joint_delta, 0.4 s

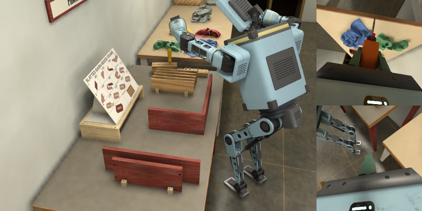R joints 120 67 -87 86 130 -91 -86, 488 -350 176, -18 61 -77, 96 29 0, 0. L joints 126 13 -87 42 -71 60 151, 761 69 231, 39 -52 -76, 81 59 1, 42. Torso joints 365. Base. Camera -1086 1501 1117, 70 -45 -55, -56 -83 -3

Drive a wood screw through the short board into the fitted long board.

R500500500500500500500501 L501503500504500498502490 B497498474
